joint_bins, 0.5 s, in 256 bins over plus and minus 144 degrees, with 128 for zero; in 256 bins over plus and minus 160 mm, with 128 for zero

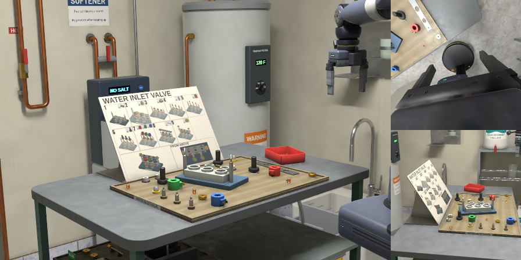R joints 13 17 79 0 84 -14, 456 -95 288, 0 0 -100, 0 -100 0, 110. Torso joints 544. Base. Camera -905 1031 501, 90 -40 -19, -41 -91 -2

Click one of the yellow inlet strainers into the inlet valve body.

128 128 128 128 128 128 255 128 183 208 128
